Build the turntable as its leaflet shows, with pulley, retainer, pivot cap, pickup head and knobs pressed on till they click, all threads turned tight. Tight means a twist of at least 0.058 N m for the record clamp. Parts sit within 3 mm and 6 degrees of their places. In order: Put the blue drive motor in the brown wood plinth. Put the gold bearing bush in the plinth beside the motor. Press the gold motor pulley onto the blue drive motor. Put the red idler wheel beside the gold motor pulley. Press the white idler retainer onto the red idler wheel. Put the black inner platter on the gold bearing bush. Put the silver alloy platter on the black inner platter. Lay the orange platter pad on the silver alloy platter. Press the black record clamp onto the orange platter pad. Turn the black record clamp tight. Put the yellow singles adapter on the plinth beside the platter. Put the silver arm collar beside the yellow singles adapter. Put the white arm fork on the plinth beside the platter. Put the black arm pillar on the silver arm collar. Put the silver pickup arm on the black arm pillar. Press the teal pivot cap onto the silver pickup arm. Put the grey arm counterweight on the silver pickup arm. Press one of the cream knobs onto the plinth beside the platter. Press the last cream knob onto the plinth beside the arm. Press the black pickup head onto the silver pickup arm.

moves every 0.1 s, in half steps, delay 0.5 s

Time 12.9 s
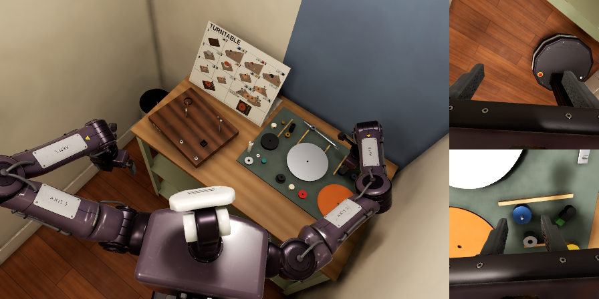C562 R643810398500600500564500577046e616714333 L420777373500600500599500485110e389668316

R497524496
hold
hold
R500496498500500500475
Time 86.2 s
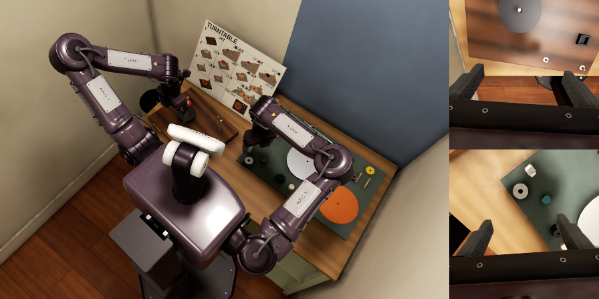C562 R549785402500600500592500538089e584692340 L468777436500600500575500433110e411668403

B501493499
hold
hold
hold
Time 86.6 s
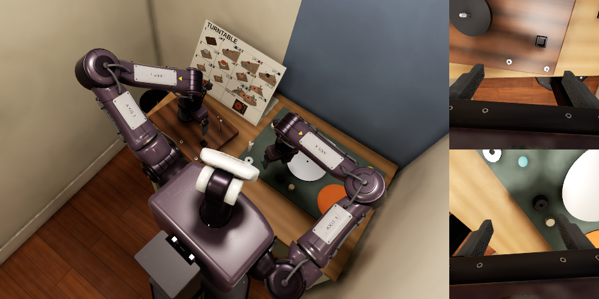C562 R567785388500600500593500536089e600692326 L487777424500600500573500432110e429668393

hold
hold
hold
hold
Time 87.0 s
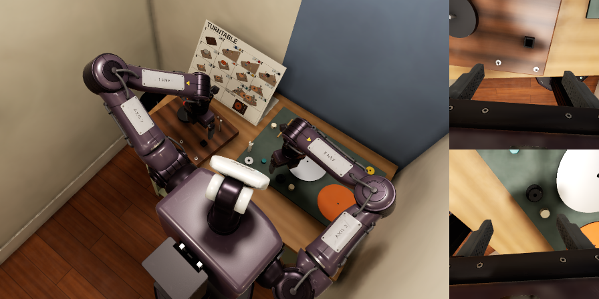C562 R571785385500600500594500535089e603692322 L490777421500600500573500431110e433668390

hold
R525510501502494500521
R554524506502486498500
R575534508504480497500
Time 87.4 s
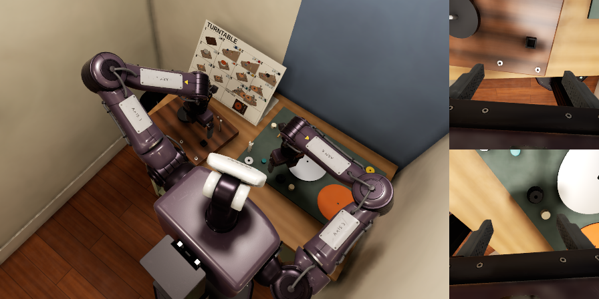C562 R570785385500600500594500535089e603692322 L490777421500600500573500431110e433668390

R588538511504478497500
R592542512504478497500
R592542512506476497500e511516496
R590542513506476497500
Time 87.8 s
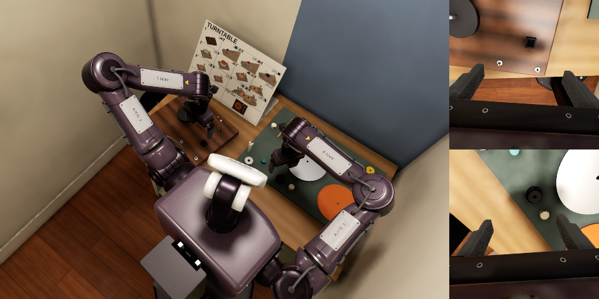C562 R572786385501600501593499537089e604692322 L490778421500600500573500431110e433668390

R590540513506476497500
R588540511506478497500
R582536510506480497500e510538500
R562528506504484497500e508536500
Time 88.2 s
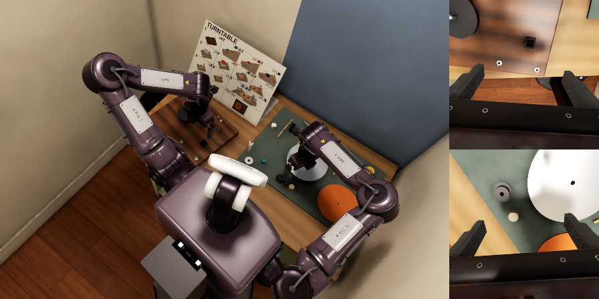C562 R591794388502600502586497551110e608696320 L490777421500600500573500431110e433668390

R542518504504488497500e505530503
R519508502
R504502497
R499498496500500500500
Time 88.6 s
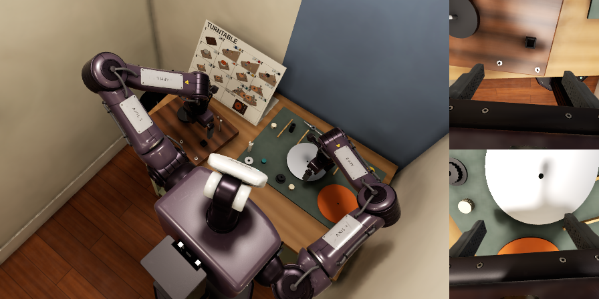C562 R611804392503600507575493566110e610700319 L490777421500600500573500431110e433668390

hold
R500498498
hold
hold
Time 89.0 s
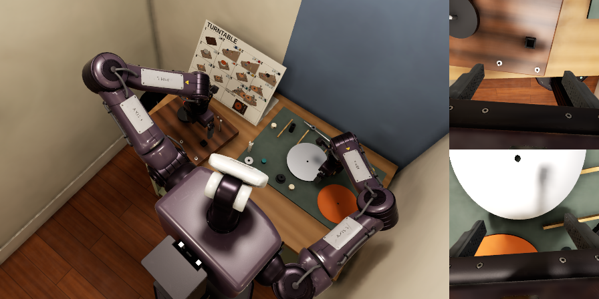C562 R621809393504600509568491572110e612706319 L490777421500600500573500431110e432668390

R499498496 L498498498
L496496499500500498500
L494496499499500496500
L494498499501498496500e484514499
L494498501501498494500e478520500
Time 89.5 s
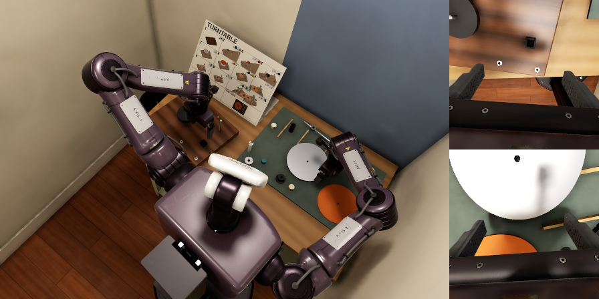C562 R621809393504600509568491572110e612706319 L490777421500600500573500431110e432668390

L492498502498500492500e477520498
L490498502498500492500e475522499
L492500500498500492500e473526497
L496502499498502490500e471530498
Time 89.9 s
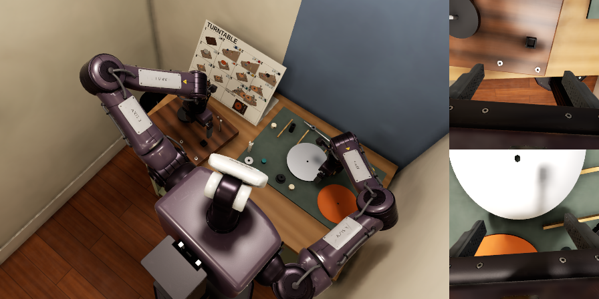C562 R621809393504600509568491572110e612706319 L489777422502600500573498432110e430670389

L497504496498502488500e469536498
L499506496498504488500e470540502
L503508493497506486500e470544502
L508510490497508486500e470550504
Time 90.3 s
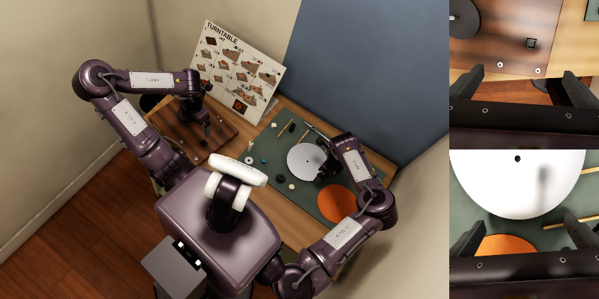C562 R621809393504600509568491572110e612706319 L488777423508600499573494432110e425673388

L514512487497510484500e474554505
L519512484495512485500e478558511
L523512481495514485500e482560514
L529514480497518484500e487560517
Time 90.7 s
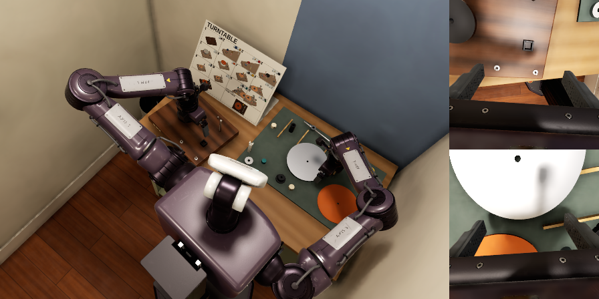C562 R621809393504600509568491572110e612706319 L487779423517599496570486430110e418680386

L534514477497522484500e494562522
L540512476499524486500e497560525
L544510475499526486500e504560530
L546508473499528486500e512554532
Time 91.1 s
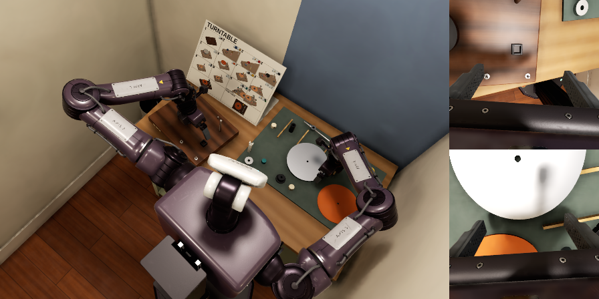C562 R621809393504600509568491572110e612706319 L491782420528596491562475426110e412691386

L547506470502530487500e519546535
L545504471504534489500e524542538
L544502473506536491500e529534541
L542500473507536493500e533526542
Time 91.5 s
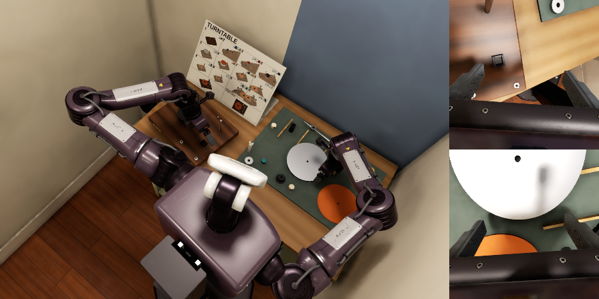C562 R621809393504600509568491572110e612706319 L499785416537592484545468417110e409704389

L538498476507536495500
L532498477509538496500
L527498482512538498500e538506537
L522496488514536499500e537500533
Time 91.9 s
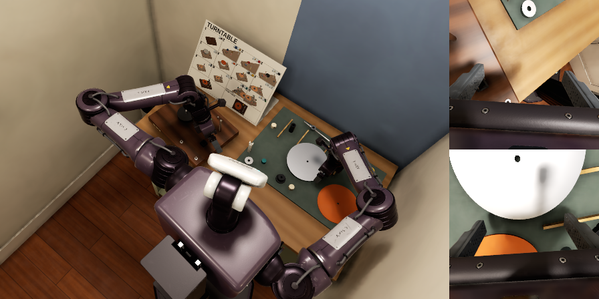C562 R621809393504600509568491572110e612706319 L509787410540588476520466408110e413714396

Re497504505 L517496493515534501500e539484531
Re496506503 L509496496517534503500e538476529
L505492503519534504500e540470525
L500490508518532507500e539466523
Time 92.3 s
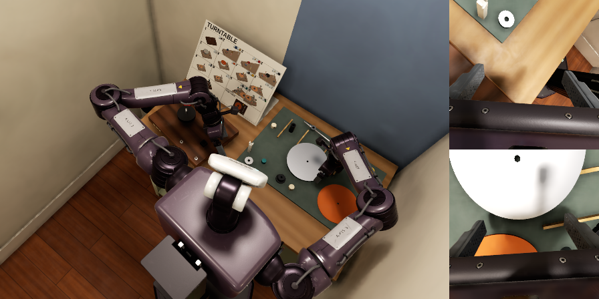C562 R621809393504600509568491572110e612706319 L517787406535589470492471405110e420718404

L496490513518528509500e537468521
L493492516518526509500e532466516
L489490518516524509500e527458511
L488488521516520509500e524462508
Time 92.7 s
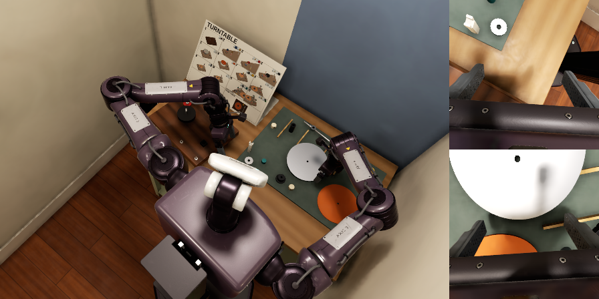C562 R621809393504600509568491572110e612706319 L520786405527592473468482407110e427716411

L486486523516518509500e519462504
L484486523514516509500e519464502
L486486521514514507500e518468500
L485486519512512508500e516468499
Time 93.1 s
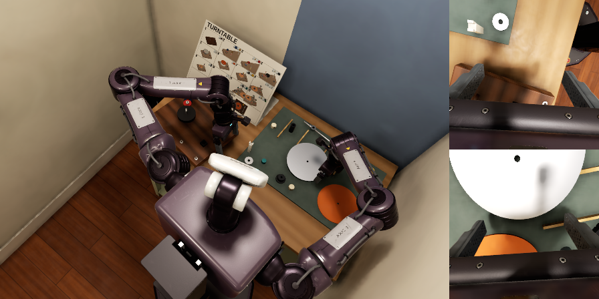C562 R621809393504600509568491572110e612706319 L519785409516597480449491414110e434709414

L485486519512510508500e514472499
L487488517509508506500e512476498
L488490513507506505500e510480498
L492490510507504505500e508480498
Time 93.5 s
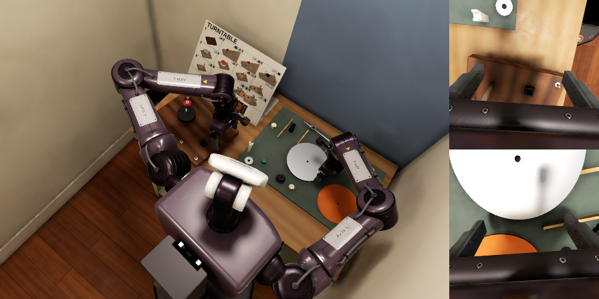C562 R621809393504600509568491572110e612706319 L516782414508599490438497421110e438701415

L493492505505502503500
L496494501502502502500
hold
hold
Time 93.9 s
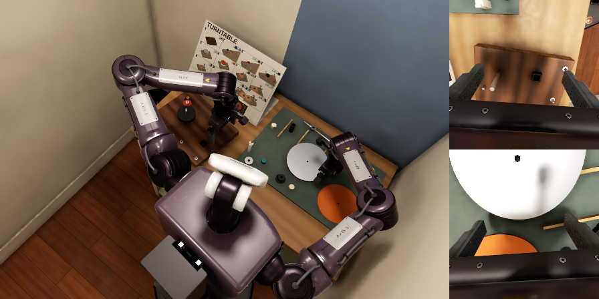C562 R621809393504600509568491572110e612706319 L513779419502600497433499426110e439696414

hold
hold
hold
L499498494
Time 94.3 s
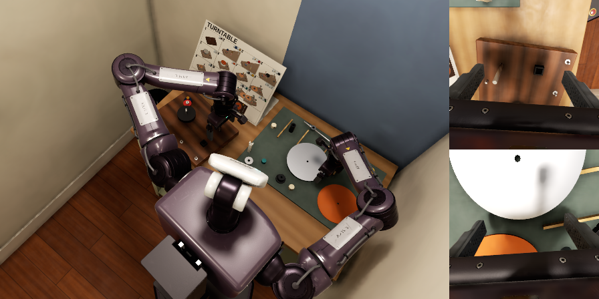C562 R621809393504600509568491572110e612706319 L512778420500600500431500427110e440694413

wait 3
L530508496
L561520498502500500500
L584530500502500500500
L596534500502500498500
L602536498503500495500e604508522
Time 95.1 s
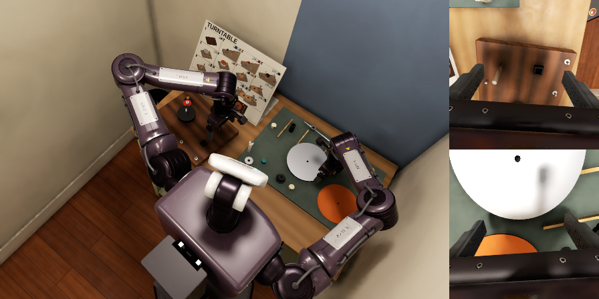C562 R621809393504600509568491572110e612706319 L512778420500600500431500427110e440694413

L602538498
L602538498
L602536498503500495500
L602536498
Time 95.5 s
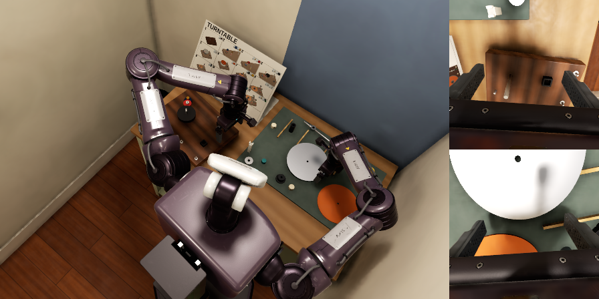C562 R621809393504600509568491572110e612706319 L523782420500600501431501427110e453690417

L602536498503500495500
L602536500
L602536500503500495500e602530470
L598534501
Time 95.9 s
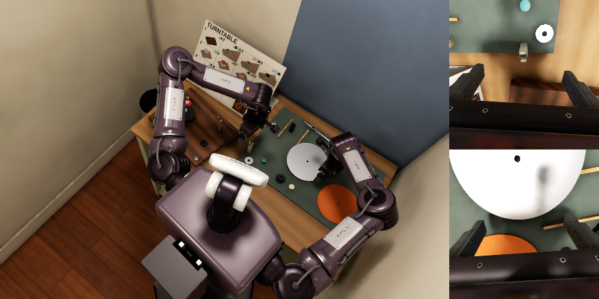C562 R621809393504600509568491572110e612706319 L545791421502600502431502427110e476692420

L590532501
L569526501504500497500
L547516501
L520506500
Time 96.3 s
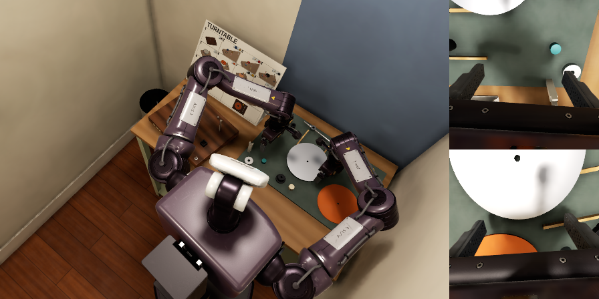C562 R621809393504600509568491572110e612706319 L568800421504600503431505427110e497698418

hold
L496498501500500498500
hold
R500502498 L498502498
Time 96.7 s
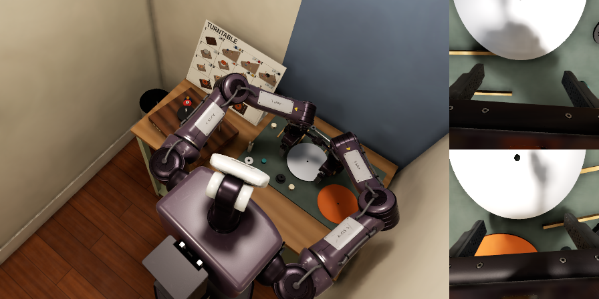C562 R621809393504600509568491572110e612706319 L588807421506600505431507428110e516705409

R500520498 L498520498
R500538498e498538511 L498538500500498498500
R500542500e498546511 L500542502
R500534500e493540514 L500534502e507542496
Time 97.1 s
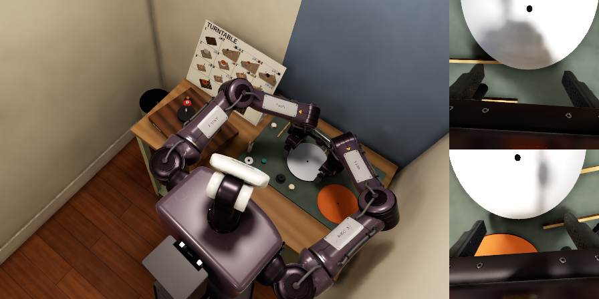C562 R621809393504600509568491572110e612706319 L591808421507600505431508428110e518706408

R494518503 L503518495
R489504506 L504504491
R483498509500500500500 L511496484
R480498512 L515496481
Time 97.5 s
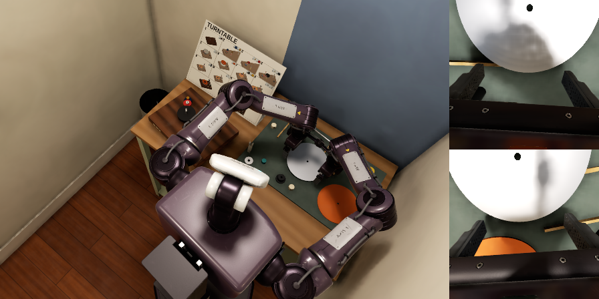C562 R621813393504600509568491572110e612709319 L591812421507600505432508427110e519709408

R480496514 L517496482
hold
hold
R480484514502498508500 L517484482493500497500
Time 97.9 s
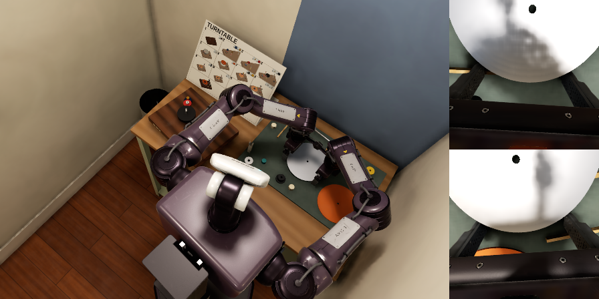C562 R621818394504600508568491572110e611714321 L592818421507600505432508427110e520714408

R478470514498498511500 L515470483490500500500
R470452514496498511500 L507454482488500500500
R458442512496500511500 L494444481488500500500
R440442514500500510500 L476442482489500498500
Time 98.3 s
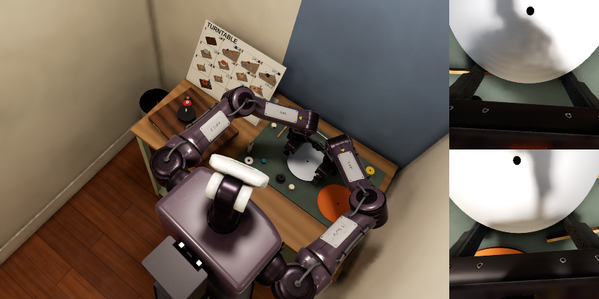C562 R621818394506600507568491572110e610714323 L592818421505600506432508427110e521715406

R423446515 L460446483
R413450515 L450450485
R409452516 L446452484
R409454516505498505500e482476512 L446452484e438468528
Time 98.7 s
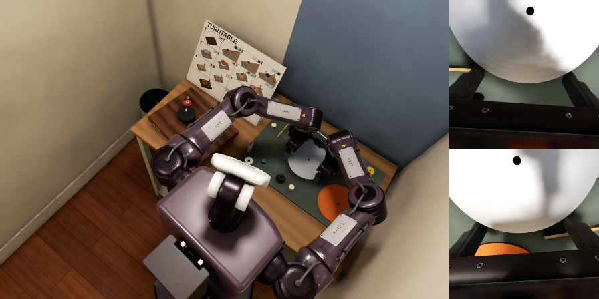C562 R620814394502600502569497573110e608712324 L592814421501600503432503427110e522713406

R409454516 L446452484e439468522
R409454516 L446452484e436472519
R409454516 L448454484
R413454515 L450456485
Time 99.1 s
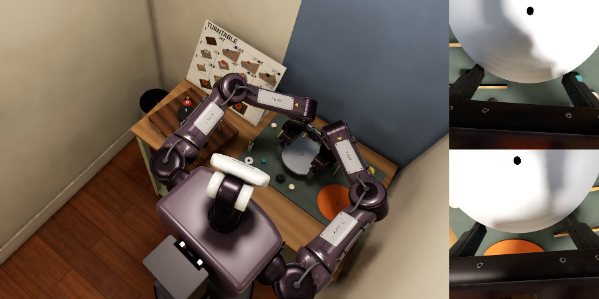C562 R610804395500600500569500573110e607707324 L581804422500600500432500427110e512705412

R417456514 L454456485
R425462515e476478513 L462462483
R435466513e474472511 L472466483
R447472512e481482508 L484472483
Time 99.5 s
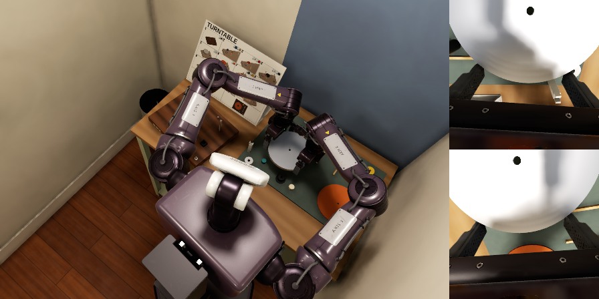C562 R594795396501600499569500573110e604701326 L566795422500600500432500427110e496698418

R456478513e487494507 L495478483
R468486512 L505484483
R476490511
hold
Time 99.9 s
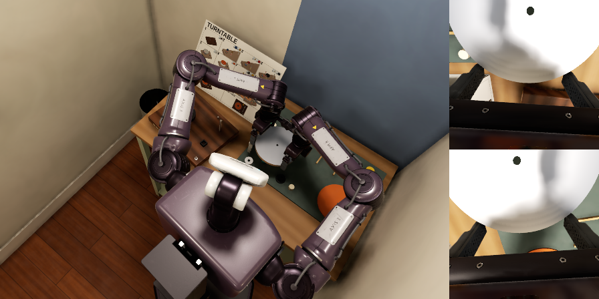C562 R581788396501600499569501573110e600697328 L552788423500600500432500427110e482694420

hold
hold
B500501501
B500503503
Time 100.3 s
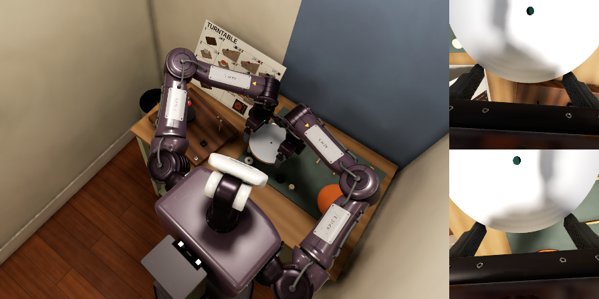C562 R576785397501600499569501573110e597694329 L547785423500600500432500427110e476693421

B500505505
L515492483 B501507507
B501509508
B500510509
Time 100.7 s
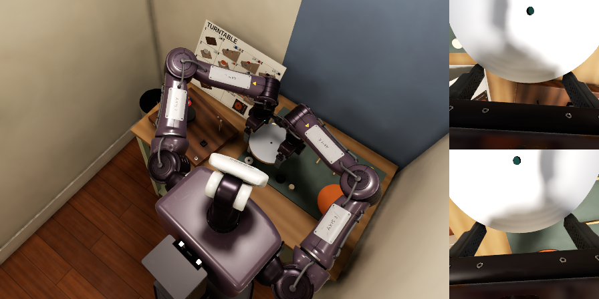C562 R576785397500600499569501573110e597694329 L547785423500600500432500427110e476693421

B500510509
B501509510
R480490510 B501508509
B500507508
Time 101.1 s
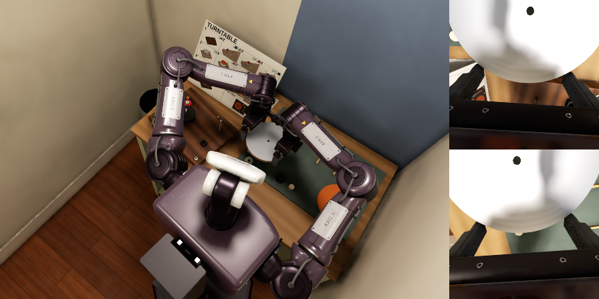C562 R572785399500600499567501574110e595694332 L543785426500600501433500426110e473693422

B500506506
B500505504
B500503502
hold
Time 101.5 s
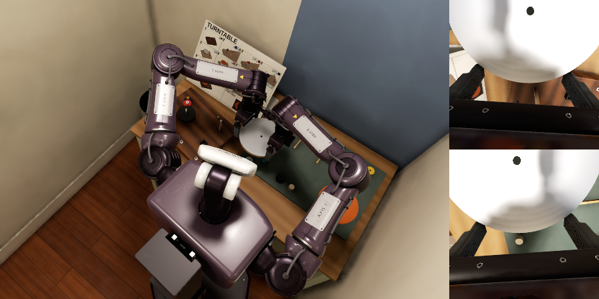C562 R566785405501600499565501576110e591694337 L536785430500600500435500424110e467693424

hold
hold
hold
hold
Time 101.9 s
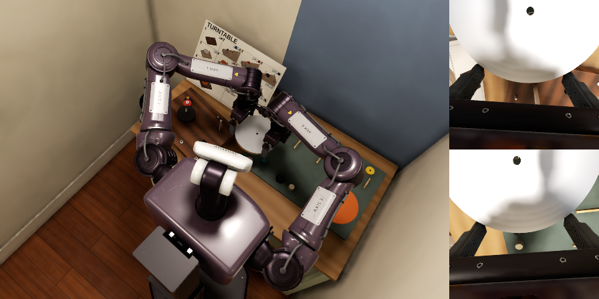C562 R563785408501600499564501577110e589694341 L532785432500600500437500423110e462693425

hold
hold
hold
hold
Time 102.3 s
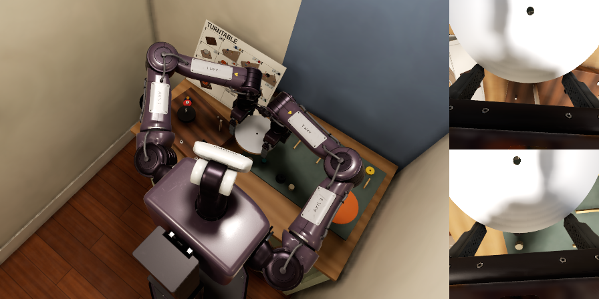C562 R563785407500600499564501577110e588694341 L533785432500600500437500423110e462693425

hold
hold
hold
hold
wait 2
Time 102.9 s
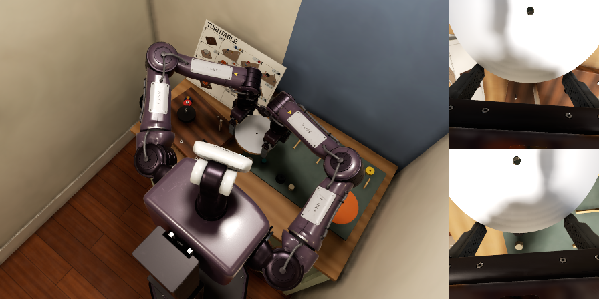C562 R563785408501600499564501577110e588694341 L532785432500600500437500423110e462693425

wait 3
R482490522 L535490483
R486490531 L550490484
R493488536 L560490486
R495488538 L563488488
R490488534 L558486484
R483488530 L551486480
L542488475
hold
